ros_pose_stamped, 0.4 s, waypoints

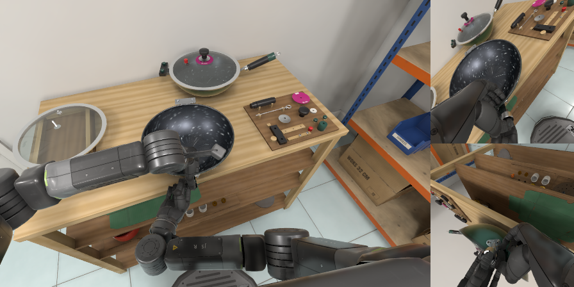R 388 20 70, 87 -30 40, 36 -18 -91, 0, tips 18 36 106, 19 55 108, 7 44 76, -10 41 67, -22 40 60. L 368 -2 90, -23 -7 -97, -96 17 22, 43, tips 15 -17 124, 21 -77 125, 4 -72 125, -12 -72 122, -27 -71 109. Base. Head -10 52. Camera 65 -12 631, 60 -11 -79, -17 -98 0
right_pose: {position: {x: 0.3875, y: 0.0199, z: 0.0703}, orientation: {x: -0.330, y: 0.437, z: -0.695, w: 0.467}}
right_gripper: {position: 0.0000}
right_thumb: {thumb_x: 0.0184, thumb_y: 0.0363, thumb_z: 0.1059}
right_index: {index_x: 0.0190, index_y: 0.0551, index_z: 0.1079}
right_middle: {middle_x: 0.0066, middle_y: 0.0443, middle_z: 0.0757}
right_ring: {ring_x: -0.0099, ring_y: 0.0406, ring_z: 0.0673}
right_little: {little_x: -0.0216, little_y: 0.0399, little_z: 0.0605}
left_pose: {position: {x: 0.3678, y: -0.0025, z: 0.0899}, orientation: {x: 0.642, y: -0.757, z: -0.049, w: 0.109}}
left_gripper: {position: 0.0427}
left_thumb: {thumb_x: 0.0150, thumb_y: -0.0166, thumb_z: 0.1244}
left_index: {index_x: 0.0213, index_y: -0.0769, index_z: 0.1251}
left_middle: {middle_x: 0.0037, middle_y: -0.0718, middle_z: 0.1254}
left_ring: {ring_x: -0.0121, ring_y: -0.0716, ring_z: 0.1216}
left_little: {little_x: -0.0274, little_y: -0.0710, little_z: 0.1092}
base: {forward: 0.0000, left: 0.0000, turn_left: 0.000}
head: {pan: -0.174, tilt: 0.909}

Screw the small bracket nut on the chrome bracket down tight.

right_pose: {position: {x: 0.3876, y: 0.0202, z: 0.0707}, orientation: {x: -0.329, y: 0.437, z: -0.694, w: 0.468}}
right_gripper: {position: 0.0025}
right_thumb: {thumb_x: 0.0117, thumb_y: 0.0341, thumb_z: 0.1050}
right_index: {index_x: 0.0245, index_y: 0.0578, index_z: 0.1070}
right_middle: {middle_x: 0.0066, middle_y: 0.0443, middle_z: 0.0758}
right_ring: {ring_x: -0.0099, ring_y: 0.0407, ring_z: 0.0665}
right_little: {little_x: -0.0215, little_y: 0.0399, little_z: 0.0606}
left_pose: {position: {x: 0.3673, y: -0.0028, z: 0.0890}, orientation: {x: 0.642, y: -0.757, z: -0.050, w: 0.111}}
left_gripper: {position: 0.0278}
left_thumb: {thumb_x: 0.0153, thumb_y: -0.0287, thumb_z: 0.1226}
left_index: {index_x: 0.0211, index_y: -0.0722, index_z: 0.1247}
left_middle: {middle_x: 0.0042, middle_y: -0.0683, middle_z: 0.1250}
left_ring: {ring_x: -0.0120, ring_y: -0.0701, ring_z: 0.1217}
left_little: {little_x: -0.0274, little_y: -0.0709, little_z: 0.1091}
base: {forward: 0.0000, left: 0.0001, turn_left: 0.000}
